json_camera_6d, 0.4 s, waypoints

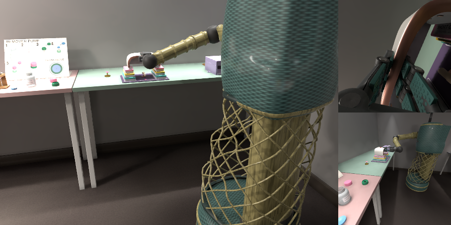R -169 -381 1756, -23 -35 91, 1 93 36, 16. Base. Camera 1233, -1 -93 -36
{"arm": {"position": [-0.169, -0.381, 1.756], "rotation": [0.972, -0.097, 0.213, 0.015, 0.933, 0.358], "gripper": 0.016}, "base": [0.000, 0.000, 0.000]}

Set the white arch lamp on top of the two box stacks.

{"arm": {"position": [-0.170, -0.368, 1.760], "rotation": [0.972, -0.097, 0.214, 0.012, 0.931, 0.366], "gripper": 0.007}, "base": [0.000, 0.000, 0.000]}
